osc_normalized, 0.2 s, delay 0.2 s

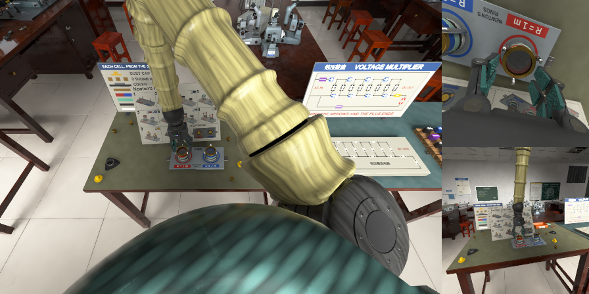R 679 -251 55, -1 0 -100, 61 79 0, 66. Base. Head -38 54. Camera 108 -46 833, 47 -36 -81, -62 -79 0

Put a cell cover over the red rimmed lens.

[0.018, 0.032, 0.112, 0.003, 0.003, 0.041, -0.18, 0.000, 0.000, 0.000, 0.000, 0.000]
